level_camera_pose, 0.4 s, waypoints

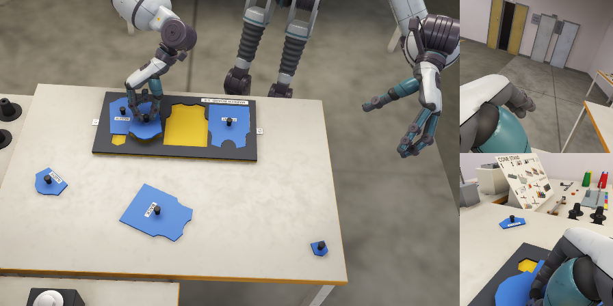R -175 1031 864, 9 86 -50, -99 0 -17, 3, tips 21 42 153, 24 75 155, 9 55 79. L 416 772 646, -67 66 -33, -37 10 93, 119, tips 21 13 152, 30 -130 154, 6 -130 154. Camera 1089, 6 81 58, 100 -7 0
R456758466509586450401500483003t500500500i500500500m500500500 L604693411433566467463510593119t500500500i500500500m500500500

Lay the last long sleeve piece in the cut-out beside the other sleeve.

R456758466508586449401500484000t501507499i501494498
